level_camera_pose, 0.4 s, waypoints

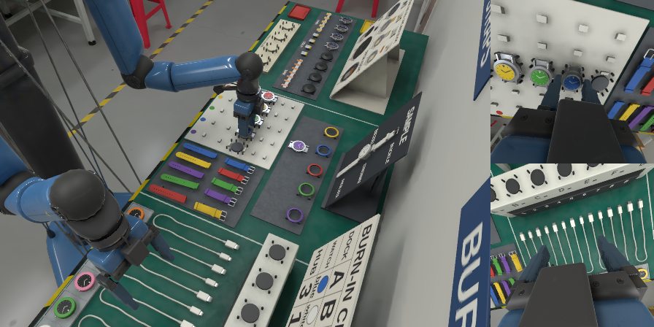R -161 667 267, 34 92 -19, -50 0 -87, 94. L 26 821 813, 0 100 0, -42 0 -91, 41. Camera 858, 2 78 63, 100 -2 0
R460667317534592481450500413094 L506705453500600500458500409041

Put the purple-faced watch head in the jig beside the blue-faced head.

L539703443499600500462500407044
